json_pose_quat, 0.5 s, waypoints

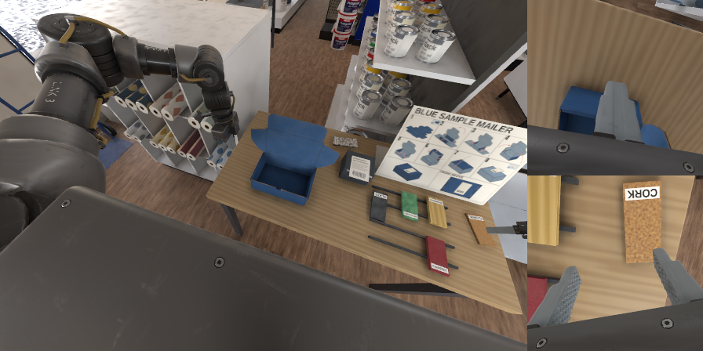R 499 -668 112, 24 4 -97, 30 -95 3, 76. L 516 287 163, 0 -5 -100, 100 -1 0, 0. Base. Camera 115 21 682, 50 17 -85, 31 -95 0
{"right": {"position": [0.499, -0.668, 0.112], "rotation": [0.003, -0.981, -0.150, -0.123], "gripper": 0.076}, "left": {"position": [0.516, 0.287, 0.163], "rotation": [0.016, 0.711, 0.703, -0.019], "gripper": 0.000}, "base": [0.000, 0.000, 0.000]}

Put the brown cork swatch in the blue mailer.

{"right": {"position": [0.505, -0.712, 0.064], "rotation": [0.008, -0.990, -0.076, -0.122]}, "left": {"position": [0.517, 0.287, 0.162]}}
